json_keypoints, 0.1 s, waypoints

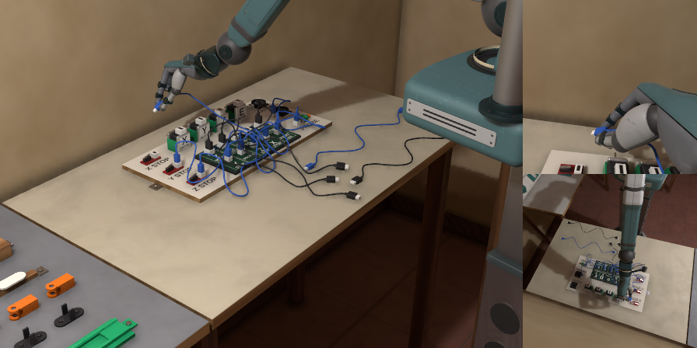R 744 302 147, 21 48 -85, 98 -15 15, 1, tips 15 35 125, 16 57 127, 7 45 65. Base. Camera -654 1175 867, 67 -56 -49, -64 -76 -1
{"arm": {"points": [718.9, 244.7, 249.6, 733.2, 303.8, 145.6, 753.9, 300.7, 148.8], "thumb": [14.9, 34.7, 125.3], "index": [16.3, 57.1, 126.8], "middle": [6.5, 44.6, 65.4]}, "base": [0.0, 0.0, 0.000]}

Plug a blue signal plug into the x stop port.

{"arm": {"points": [720.6, 259.6, 245.5, 733.3, 312.0, 137.8, 752.9, 310.4, 141.2], "thumb": [15.9, 46.5, 122.3], "index": [17.8, 46.1, 123.5], "middle": [6.5, 44.6, 65.2]}, "base": [0.0, 0.0, -0.001]}
